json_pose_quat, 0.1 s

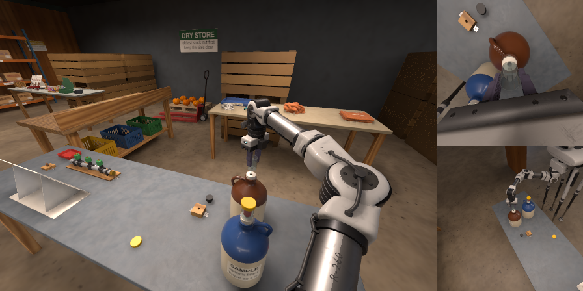R 843 106 344, 1 -1 -100, 86 -51 1, 37. Base. Camera 255 33 727, 82 32 -47, 36 -93 0
{"arm": {"position": [0.843, 0.106, 0.344], "rotation": [0.004, 0.868, 0.497, 0.002], "gripper": 0.037}, "base": [0.000, 0.000, 0.000]}

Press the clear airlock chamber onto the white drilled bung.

{"arm": {"position": [0.843, 0.106, 0.336], "gripper": 0.000}}
